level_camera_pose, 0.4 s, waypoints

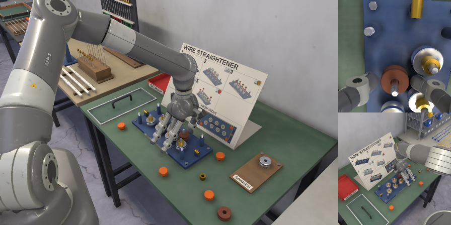R 32 676 771, 0 100 0, -78 0 -63, 44, tips 0 -35 176, 30 123 159, 0 33 178, -30 123 159. Base. Camera 725, -2 60 80, 100 4 0
R508669443500600500422500437044t500500500i500500500m500500500r500500500 B500500500

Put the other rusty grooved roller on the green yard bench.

R508669443500600500422500437036t500504500i500503498m500495500r500503497
